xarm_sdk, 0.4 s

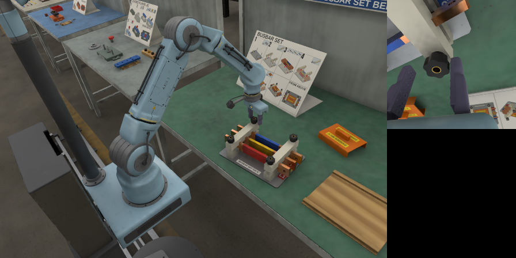R 577 -39 108, 0 0 -100, 17 99 0, 48. Camera -119 -666 824, 42 65 -63, 78 -62 -12
arm.set_servo_cartesian([576.6, -38.8, 108.4, 180.0, 0.0, 170.3])
arm.set_gripper_position(564)

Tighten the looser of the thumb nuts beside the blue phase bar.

arm.set_servo_cartesian([576.5, -40.5, 103.6, 180.0, 0.0, 170.2])
arm.set_gripper_position(92)
